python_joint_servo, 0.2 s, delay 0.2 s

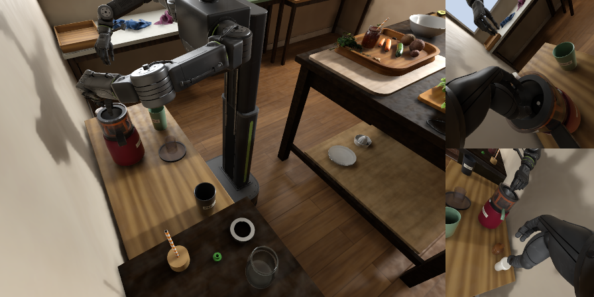R joints 77 98 -89 111 125 -49 -59, 399 -381 331, 6 10 -99, 58 80 12, 38, tips 12 14 104, 20 65 106, 5 65 105, -9 34 55, -19 34 49. L joints 89 18 -106 84 118 -45 -48, 487 -60 284, 1 0 -100, 16 99 0, 21, tips 12 -16 104, 17 -61 105, 4 -38 98, -8 -34 55, -18 -33 50. Torso joints 836. Base. Camera 501 835 887, -35 -58 -73, -86 51 0
right.servo_j([1.336, 1.713, -1.555, 1.937, 2.178, -0.851, -1.027])
right.gripper.move(0.038)
right.move_thumb(0.012, 0.014, 0.104)
right.move_index(0.020, 0.065, 0.106)
right.move_middle(0.005, 0.065, 0.105)
right.move_ring(-0.009, 0.034, 0.055)
right.move_little(-0.019, 0.034, 0.049)
left.servo_j([1.556, 0.317, -1.850, 1.467, 2.066, -0.782, -0.844])
left.gripper.move(0.021)
left.move_thumb(0.012, -0.016, 0.104)
left.move_index(0.017, -0.061, 0.105)
left.move_middle(0.004, -0.038, 0.098)
left.move_ring(-0.008, -0.034, 0.055)
left.move_little(-0.018, -0.033, 0.050)
torso.move(0.836)
base.move(0.000, 0.000, 0.000)

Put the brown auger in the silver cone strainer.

right.servo_j([1.230, 1.415, -1.631, 1.800, 1.972, -0.626, -0.852])
right.move_index(0.019, 0.065, 0.106)
right.move_middle(0.005, 0.064, 0.105)
right.move_little(-0.018, 0.034, 0.049)
left.servo_j([1.700, 0.683, -1.883, 1.829, 2.025, -0.749, -0.690])
left.gripper.move(0.020)
left.move_middle(0.004, -0.037, 0.097)
